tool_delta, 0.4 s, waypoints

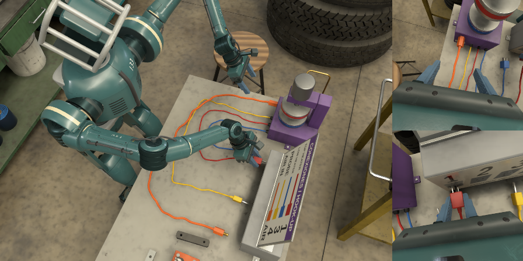R 177 1199 556, 50 85 -20, -36 -1 -93, 26. L 167 1111 861, 50 84 -18, -34 0 -94, 80. Base. Camera 1260, -4 86 50, 100 4 0

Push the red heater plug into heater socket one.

R517500511500501500474 L500500500 B500500500
